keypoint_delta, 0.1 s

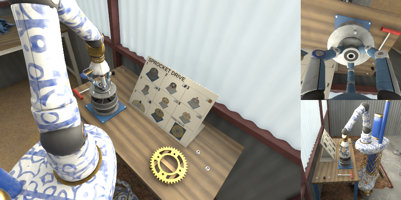R -203 584 653, 0 100 1, -45 -1 89, 40, tips 0 -28 146, 25 15 146, -24 15 146. Base. Camera 756, 5 72 69, 100 -7 0

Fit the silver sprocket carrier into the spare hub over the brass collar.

R500513499493500514507501487t500532482i462475470m538477471 B500500500
